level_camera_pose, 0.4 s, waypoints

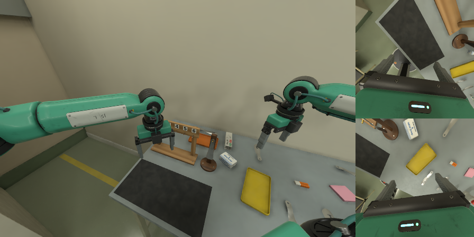R 366 344 363, 0 100 0, 94 0 34, 110. L -83 377 349, 0 100 0, 94 0 34, 110. Base. Camera 675, 0 55 84, 100 0 0
R591586341500600500594500534110 L479594337500600500594500534110 B500500500

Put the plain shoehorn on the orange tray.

R591586340500600500594500534110
